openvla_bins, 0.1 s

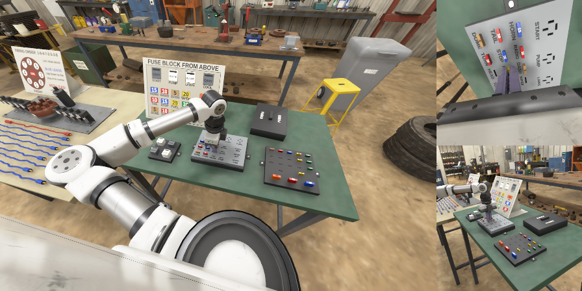R -13 13 620, 0 64 77, 24 -75 62, 4. Base. Camera 541, 0 -64 -77

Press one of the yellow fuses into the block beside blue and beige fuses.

128 128 128 128 128 128 46 128 128 128
